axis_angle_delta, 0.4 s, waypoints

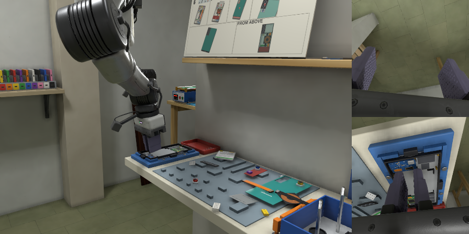R 150 -285 45, 14 9 -99, -50 87 0, 13. L 139 235 49, 0 0 -100, 0 100 0, 94. Base. Camera 122 -1128 314, 11 97 -21, 99 -11 1

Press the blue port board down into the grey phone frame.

right position: 0.9 -0.4 -1.1; rotation: -0.64 0.77 0.01 2.1; gripper: 0.9
left position: 0.1 0.0 0.0
base: 0.0 0.0 0.0
